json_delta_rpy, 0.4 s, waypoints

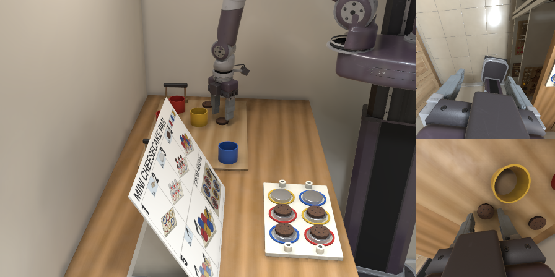R 31 -570 904, 0 0 -100, -45 -89 0, 54. L 441 211 1094, 0 0 -100, 0 -100 0, 94. Base. Camera 1437 -150 1594, -84 -28 -47, -32 95 0

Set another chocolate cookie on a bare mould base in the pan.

{"right": {"position": {"x": -0.6, "y": 1.9, "z": -20.0}}, "left": {"position": {"x": 0.6, "y": 0.0, "z": -0.2}}, "base": {"forward": 0.1, "left": -0.2, "turn_left": 0.0}}
